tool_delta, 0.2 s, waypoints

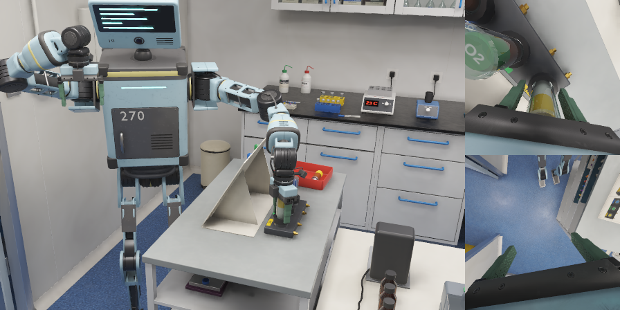R -485 408 1530, 0 100 0, 99 0 14, 110. L 179 775 1453, 0 100 1, 36 1 -93, 66. Base. Camera 840, 1 36 93, 100 -1 0

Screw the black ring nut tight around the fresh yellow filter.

R500500500 L500500500500500446500 B500500500
